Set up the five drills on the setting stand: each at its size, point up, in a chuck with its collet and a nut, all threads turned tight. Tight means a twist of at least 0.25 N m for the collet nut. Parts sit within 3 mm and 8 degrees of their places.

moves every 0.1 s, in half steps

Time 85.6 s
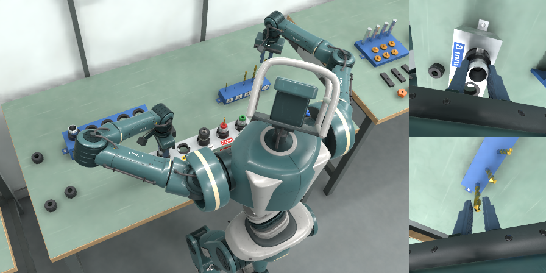C555 R577838584499600499405500533013e630783531 L476847476500600500455500589031e431763424

hold
hold
hold
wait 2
L502502500500500500510
L502502500500500500508
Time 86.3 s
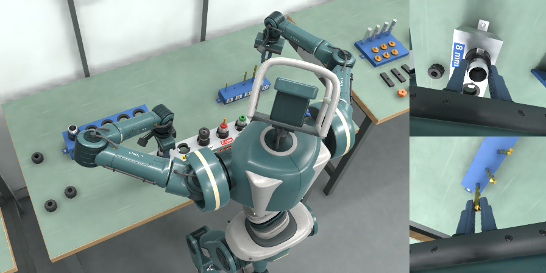C555 R577838584499600499405499533011e631783531 L477848476500600500455500589040e431764424

L500500498
hold
R500492500 L500494500500502500506
R500478500 L500482502500504500500
R500456502500496500500 L500468500500504500500
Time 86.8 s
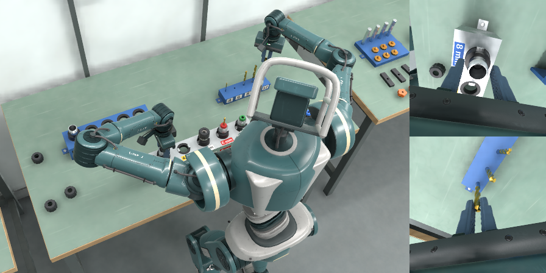C555 R577835584499600499405500532011e631782531 L477845476500600500457500590045e431763424

R500440502500488500500 L500456498500506500500
R489436485500482500500 L483454492500506500513
R470442461500480500500 L455460480500506500500
R453450436500480500500 L427478468500506500500
R442460420500482500500 L413500460500506500500
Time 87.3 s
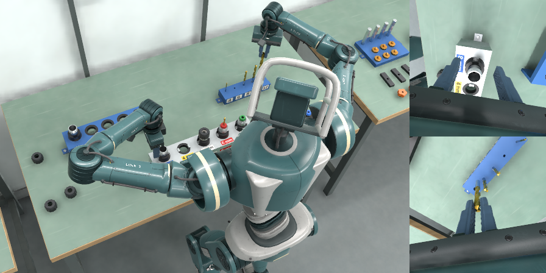C555 R570820574500600500401500516011e631777531 L466836471500600501462499592058e429762411

R437468412500482500500 L405518456500506500500
R436474410500480502500 L403524456500506500500
R436474408498480502500 L403526456498506502500
R434474408498482500500 L403528456498506502500
R434474410500482500500 L403528456500506502500
